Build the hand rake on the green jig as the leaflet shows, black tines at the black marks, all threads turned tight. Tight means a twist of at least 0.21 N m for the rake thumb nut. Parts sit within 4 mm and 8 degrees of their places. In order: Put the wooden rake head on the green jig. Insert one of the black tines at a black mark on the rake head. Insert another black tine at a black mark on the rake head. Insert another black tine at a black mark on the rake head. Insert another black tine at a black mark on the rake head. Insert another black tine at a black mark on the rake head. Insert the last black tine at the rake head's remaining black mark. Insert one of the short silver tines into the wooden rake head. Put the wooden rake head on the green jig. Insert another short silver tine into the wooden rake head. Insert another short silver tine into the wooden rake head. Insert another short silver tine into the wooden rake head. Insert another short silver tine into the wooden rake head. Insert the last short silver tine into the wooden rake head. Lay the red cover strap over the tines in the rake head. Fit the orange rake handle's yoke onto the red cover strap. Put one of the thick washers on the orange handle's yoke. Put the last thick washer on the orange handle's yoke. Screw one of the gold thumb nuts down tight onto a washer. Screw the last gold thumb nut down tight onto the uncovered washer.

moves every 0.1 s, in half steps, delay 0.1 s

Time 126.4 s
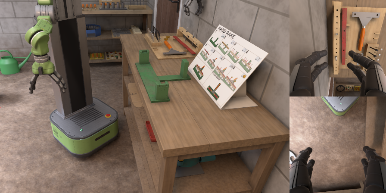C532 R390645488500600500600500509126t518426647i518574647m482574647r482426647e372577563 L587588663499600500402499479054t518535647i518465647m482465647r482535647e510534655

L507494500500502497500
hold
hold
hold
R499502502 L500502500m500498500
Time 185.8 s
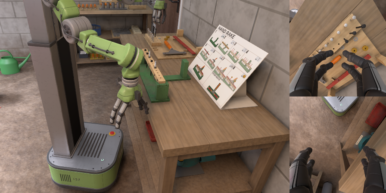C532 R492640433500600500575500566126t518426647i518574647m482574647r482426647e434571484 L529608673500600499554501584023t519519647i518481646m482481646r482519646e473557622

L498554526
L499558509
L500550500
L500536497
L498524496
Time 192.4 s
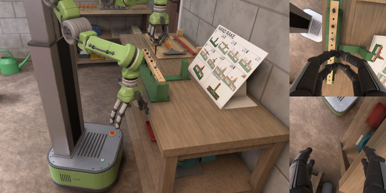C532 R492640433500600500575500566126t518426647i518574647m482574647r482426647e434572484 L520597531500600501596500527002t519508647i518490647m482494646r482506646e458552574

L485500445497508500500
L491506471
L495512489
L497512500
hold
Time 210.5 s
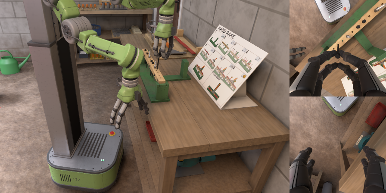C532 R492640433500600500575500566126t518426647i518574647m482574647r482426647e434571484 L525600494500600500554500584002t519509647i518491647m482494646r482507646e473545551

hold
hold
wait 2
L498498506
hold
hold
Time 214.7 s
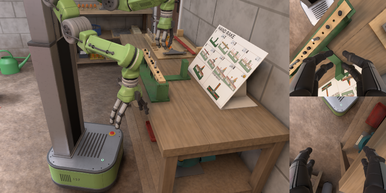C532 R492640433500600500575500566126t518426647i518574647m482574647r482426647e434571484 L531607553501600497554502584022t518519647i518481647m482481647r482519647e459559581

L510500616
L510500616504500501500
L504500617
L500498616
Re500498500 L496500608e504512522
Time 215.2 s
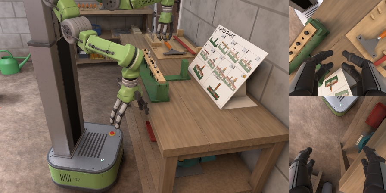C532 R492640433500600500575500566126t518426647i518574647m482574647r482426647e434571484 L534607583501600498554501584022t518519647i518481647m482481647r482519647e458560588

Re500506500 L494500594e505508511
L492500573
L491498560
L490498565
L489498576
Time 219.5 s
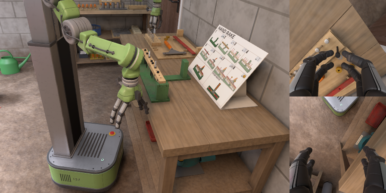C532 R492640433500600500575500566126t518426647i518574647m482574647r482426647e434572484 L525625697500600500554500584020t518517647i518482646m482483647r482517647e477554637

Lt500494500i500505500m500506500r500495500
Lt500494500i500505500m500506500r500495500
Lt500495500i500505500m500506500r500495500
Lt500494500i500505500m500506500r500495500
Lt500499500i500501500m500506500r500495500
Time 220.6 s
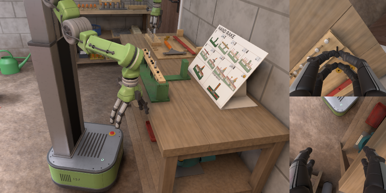C532 R492640433500600500575500566126t518426647i518574647m482574647r482426647e434572484 L525625697500600500554500584002t519507647i518489647m482494646r482507646e477553638

L497476498
L497454498
L497436493
Re500498500 L499432484e499496492
L501430461
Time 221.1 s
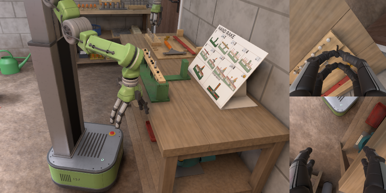C532 R492640433500600500575500566126t518426647i518574647m482574647r482426647e434572484 L525618697500600500554500584002t519507647i518489647m482495646r482507646e476552637

L503430438
L507432416
L508438404
L507454394
L508472387
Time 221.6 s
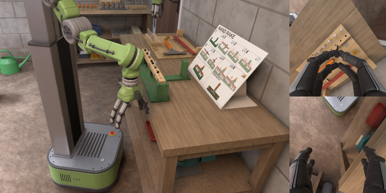C532 R492640433500600500575500566126t518426647i518574647m482574647r482426647e434571484 L527601681501600501554499584002t519507647i518489647m482495646r482507646e474553626

L508488383
L508496383t499494497i501509496
L508500383i501509496
L508500383i502509496
Re500498500 L508500383i502509496e479508450
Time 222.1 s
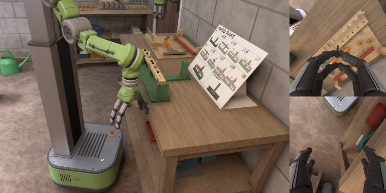C532 R492640433500600500575500566126t518426647i518574647m482574647r482426647e434571484 L529597651500600501554499584002t518507647i518489647m482495646r482507646e468555609

L508502383i502509497
L510502381i502509497
L508502383i502509497
L508500383i502510496
L508500383i502510496
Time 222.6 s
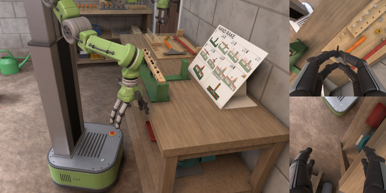C532 R492640433500600500575500566126t518426647i518574647m482574647r482426647e434571484 L532597621500600501554499584002t518507647i518489647m482495646r482507646e462556597

L507500381i502510496
L506500383i502510496
L503500384i502510496
L500502381i502510496
L496502383t500494498i502510496
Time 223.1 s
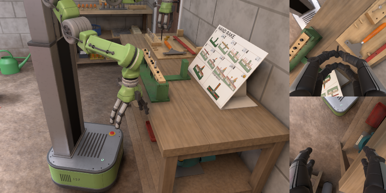C532 R492640433500600500575500566126t518426647i518574647m482574647r482426647e434571484 L534597591500600501554499584002t518507647i518489647m482495646r482507646e459554589

L493500384i502510496
L493498384i502510496
L490500384i502510496
L490500384i502510496
L491498387i502510496
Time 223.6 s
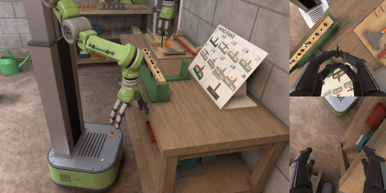C532 R492640433500600500575500566126t518426647i518574647m482574647r482426647e434571484 L533597561500600501554499584002t518507647i518489647m482495646r482507646e461551582

L492498385i502510496
L491500387i502510496
L489500386i502510496
L489498386i502510496
L492498385i502509496
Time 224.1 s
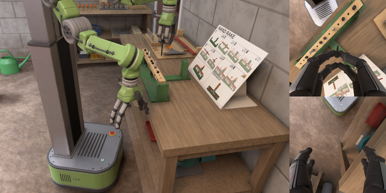C532 R492640433500600500575500566126t518426647i518574647m482574647r482426647e434571484 L531597531500600501554499584002t518507647i518489647m482495646r482507646e466548571

L492498385i502509496
L491498387i502510496
L491498387i502509496
L493498391i501509496
L492498398i501509496
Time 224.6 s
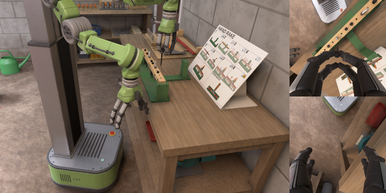C532 R492640433500600500575500566126t518426647i518574647m482574647r482426647e434571484 L529597501500600501554499584002t518507647i518489647m482495646r482507646e474542554

L493498418i501509496
L495500442i501509496
L497506470i501509496
L500512490i501509497
L499510502i501509497
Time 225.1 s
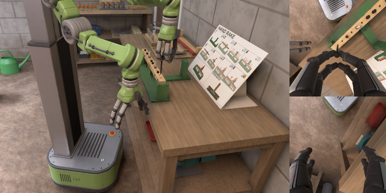C532 R492640433500600500575500566126t518426647i518574647m482574647r482426647e434571484 L527598481500600501554499584002t518507647i518489647m482495646r482507646e478536541

L500504503i501509497
Li501510496
Li501510496
Li501510496
Li501510496
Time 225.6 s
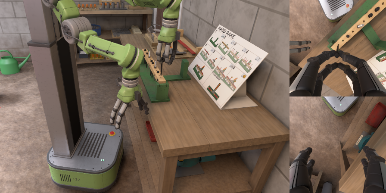C532 R492640433500600500575500566126t518426647i518574647m482574647r482426647e434571484 L528600481500600500554500584002t518507647i518489647m482495646r482507646e478537540

Li501510496
Li501510496
L496498505i501510496
L497498508i501510496
Li501510496
Li501510496
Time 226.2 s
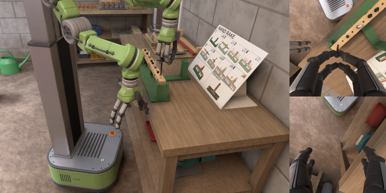C532 R492640433500600500575500566126t518426647i518574647m482574647r482426647e434571484 L528600482500600500554500584002t518507647i518489647m482495646r482507646e478538541

Li501510496
Li501510496
L498502503i501510496
L501506506496500502500i501510496
L503512507493500503500i501510496
L501518506i501510496
L498526503i501510496
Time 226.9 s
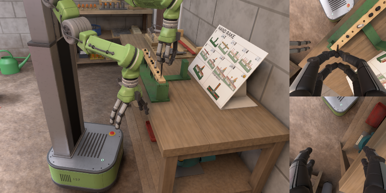C532 R492640433500600500575500566126t518426647i518574647m482574647r482426647e434571484 L528601482499600498554502584002t518507647i518489647m482495646r482507646e478539542

L499536502498500499500i501510496
L499546502i501510496
L498554503498500496500i501510496
L498554503t500496498i501506498m500505498r500496498
L498544503t500499500i500502500m500501500r500499500
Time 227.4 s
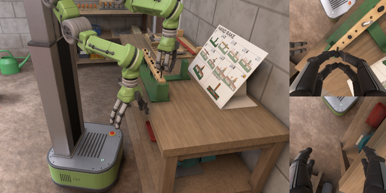C532 R492640433500600500575500566126t518426647i518574647m482574647r482426647e434571484 L528612482500600497554503584002t518507647i518489647m482495646r482507646e478544543

L499528502t500501500i500499500m500499500r500501500
L496514502498500499500t500502500i500499500m500498500r500501500
L499504502t500502500i500498500m500498500r500502500
L498502503t500503500i500498500m500497500r500503500
Lt500509500i500493499m500493500r500507500
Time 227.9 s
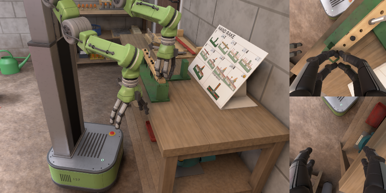C532 R492640433500600500575500566126t518426647i518574647m482574647r482426647e434571484 L528619482501600496554503584006t518508647i518487647m482493646r482509646e477547543

Lt500513500i500489499m500490500r500509500
Lt500513500i500489499
Lt501511500i500496500m500494500
Li500502500
L498488503i500505500
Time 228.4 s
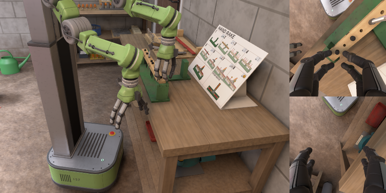C532 R492640433500600500575500566126t518426647i518574647m482574647r482426647e434571484 L528619482501600496554503584028t518520646i518477646m482483646r482518646e477547543

L498466503t500498500
L499450509t500498500i500503499m500504499r500496499
L499446522t500495499i500505498m500507498r500493498
L502456546t500498500i500500501m500499500r500501500
L503474571i500502500m500501500r500500499
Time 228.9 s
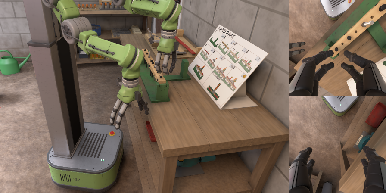C532 R492640433500600500575500566126t518426647i518574647m482574647r482426647e434571484 L528611484501600496554503584024t519522646i518482646m482484646r482515646e476545545

L504490594t500497500i500505499m500503499r500497499
L505496610502500501500t500501501i500499500m500497501r500503501
L506498615t500498500i500503499m500502500r500498500
L506500618t500500501i500495502m500495502r500505502
L506500618503500500500i500496501
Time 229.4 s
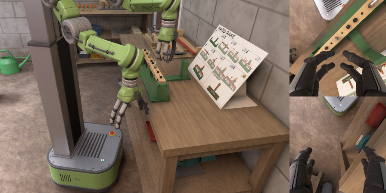C532 R492640433500600500575500566126t518426647i518574647m482574647r482426647e434571484 L530607507501600496554503584020t519520646i518485646m482484646r482516646e471549561

L506500618i500496501m500496501
L506500615m500498500
L506502618503500502500
L506500618
L506500618
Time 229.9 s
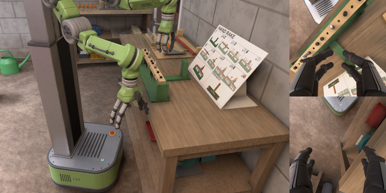C532 R492640433500600500575500566126t518426647i518574647m482574647r482426647e434571484 L531607537501600497554502584023t519519647i518481647m482481647r482519647e463553575

L506500615
L506500615503500500500
L506500615
L504500617
L503500616
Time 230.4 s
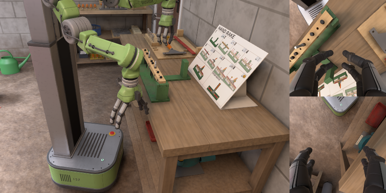C532 R492640433500600500575500566126t518426647i518574647m482574647r482426647e434571484 L533607567500600497554502584023t519519647i518481647m482481647r482519647e458555585

L500500616503500500500
L496500615
L490498616
L486498615
L484500614503500500500
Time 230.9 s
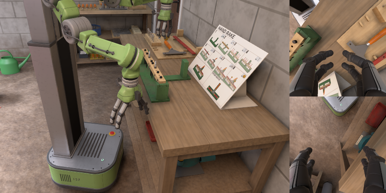C532 R492640433500600500575500566126t518426647i518574647m482574647r482426647e434571484 L533607597500600498554502584023t519519647i518481647m482481647r482519647e457556591

L482500613
L481498615504500501500
L481498615
L479498614
L480504606
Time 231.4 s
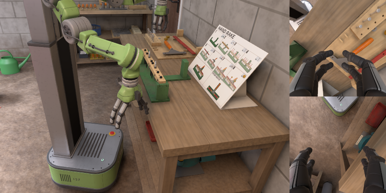C532 R492640433500600500575500566126t518426647i518574647m482574647r482426647e434571484 L529607627500600499554501584023t519519647i518481647m482481647r482519647e459557598

L484508597
L487520579
L490538555
L495554531
L497564510
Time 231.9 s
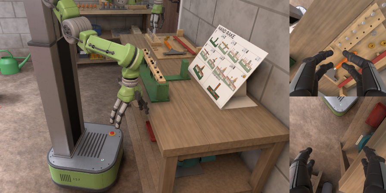C532 R492640433500600500575500566126t518426647i518574647m482574647r482426647e434571484 L525612650500600499554501584023t519519647i518481647m482481647r482519647e462558606

L499564502
L498558499
L498544499
L498530499
L498516499
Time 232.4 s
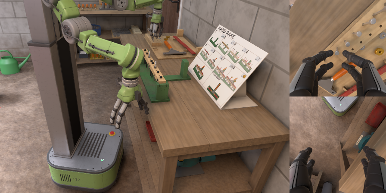C532 R492640433500600500575500566126t518426647i518574647m482574647r482426647e434571484 L525627651500600499554501584023t519519647i518481647m482481647r482519647e462564607

L498508499
hold
hold
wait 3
L500500497
hold
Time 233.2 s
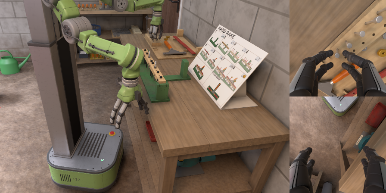C532 R492640433500600500575500566126t518426647i518574647m482574647r482426647e434571484 L525630651500600500554500584023t519519647i518481647m482481647r482519647e462565606

hold
hold
Lt500497499i500503499m500503499r500496499
L498500499t500495498i500507498m500507498r500492498
Lt500495500i500505500m500505500r500495500
Lr500496501
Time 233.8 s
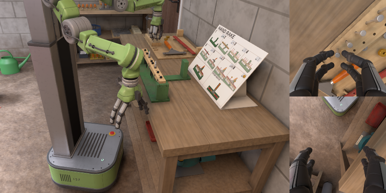C532 R492640433500600500575500566126t518426647i518574647m482574647r482426647e434571484 L525630651500600500554500584015t519516646i518485646m482485646r482514646e462565606

Lt500497501i500502501m500503501r500497501
Lt500496500i500504500m500504500r500495500
Lt500495500i500505500m500505500r500494500
Lt500495500i500505500m500505500r500494500
Lt500495500i500504500m500505500r500495500
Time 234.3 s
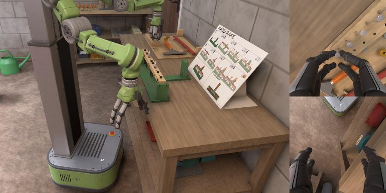C532 R492640433500600500575500566126t518426647i518574647m482574647r482426647e434571484 L525630651500600500554500584005t519510647i518489647m482490646r482508647e462565606

Lt499500500i500499500m500505500
Lt500498499i500504499m500502499r500497499
L497500500t500495497i500509496m500507496r500492496
Lt500494497i500510496
Lt500494498m500507497r500492496
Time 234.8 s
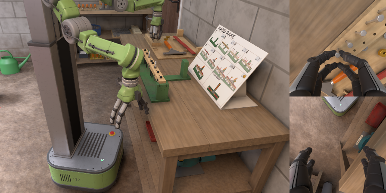C532 R492640433500600500575500566126t518426647i518574647m482574647r482426647e434571484 L525630651500600500554500584003t519509647i518490647m482493646r482505647e462565606

Lt500494498
hold
hold
L498476499
L498454499
L498436499
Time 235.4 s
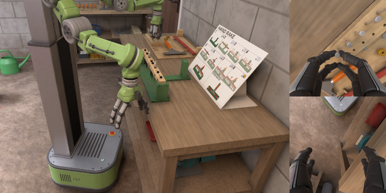C532 R492640433500600500575500566126t518426647i518574647m482574647r482426647e434571484 L525627651500600500554500584002t519508647i518490647m482493646r482505646e462565606

L498432496
L500434483
L501444464
L507444439
L510440421
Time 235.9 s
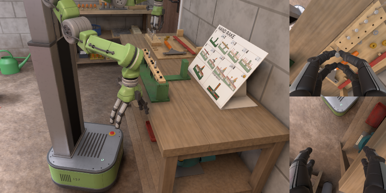C532 R492640433500600500575500566126t518426647i518574647m482574647r482426647e434571484 L525612646500600500554500584002t519508647i518490647m482493646r482505646e461559605

L512450415
L511466417
L509482430
L507492443
L507498439
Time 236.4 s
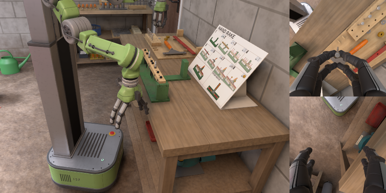C532 R492640433500600500575500566126t518426647i518574647m482574647r482426647e434571484 L529602626500600500554500584002t519508647i518490647m482493646r482505646e459554598

L511500427500500500500
Re500498500 L512500408e498508479
L515498395e501508478
L508500387e498504476
L498500387e492502477
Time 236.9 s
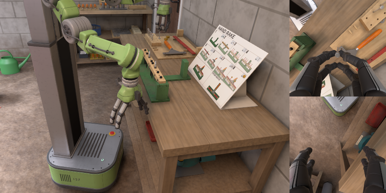C532 R492640433500600500575500566126t518426647i518574647m482574647r482426647e434571484 L532602604500600501554499584002t519508647i518490647m482493646r482505646e457555592

L481500390e481506479
L466498394e471506482
Re500498500 L450498399e463510486
L439500404e457506491
L434500410e458506497
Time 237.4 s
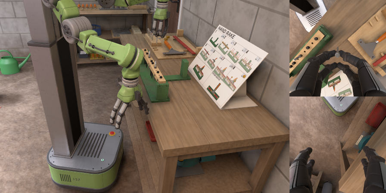C532 R492640433500600500575500566126t518426647i518574647m482574647r482426647e434571484 L525602576501600501554499584002t519508647i518490647m482493646r482505646e451556587

Re500500500 L435500419e464508499
L447502437e474504501
L463502456e483498503
L480508476e492500501
Re500500500 L490514490e497508500
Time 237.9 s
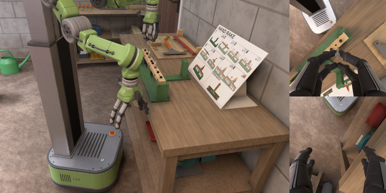C532 R492640433500600500575500566126t518426647i518574647m482574647r482426647e434570484 L512602558501600501554499584002t519508647i518490647m482493646r482505646e443557587

L496512499
L499504502
L499502502
hold
hold
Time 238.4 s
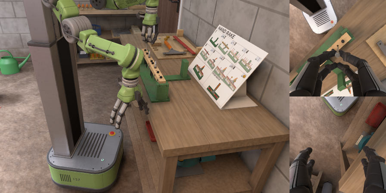C532 R492640433500600500575500566126t518426647i518574647m482574647r482426647e434570484 L511605558500600500554500584002t519508647i518490647m482493646r482505646e442559587

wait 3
L498498503i499508497
hold
Li499508497
Li499508497
Li499509497
L497502500i499509497
L496508502497500500500i499509497
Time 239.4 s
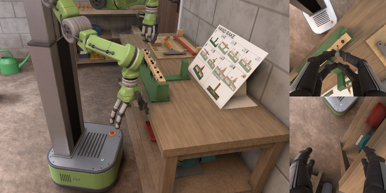C532 R492640433500600500575500566126t518426647i518574647m482574647r482426647e434570484 L511605558500600500554500584002t519508647i518490647m482493646r482505646e442559587

L496514502494500501500i499508497
L496520502i499508496
L496526502i499509496
L499538502500500497500i498508496
L499548502498500496500t500496498i499506498m500505498r500494498
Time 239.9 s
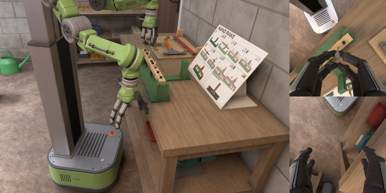C532 R492640433500600500575500566126t518426647i518574647m482574647r482426647e434570484 L511609558499600498554502584002t519508647i518490647m482493646r482505646e441561587

L497544500t500499499i500502499m500502499r500498499
L496534502t500501500i500499500m500499500r500501500
L497518500t500501500i500499500r500501500
L499506502t500502500i500498500m500498500r500502500
Lt500503500i500497500m500497500r500502500
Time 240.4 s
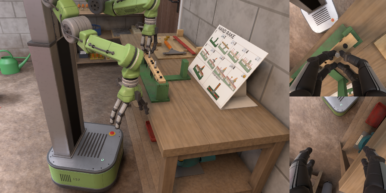C532 R492640433500600500575500566126t518426647i518574647m482574647r482426647e434570484 L511619558501600497554502584005t519510647i518489647m482492646r482506647e439565588

Lt500506500i500494500m500494500r500507500
Lt500511500i500490500m500491500r500511500
Lt500511500i500490500
Lt500509500i500494500
L497498500i500499500
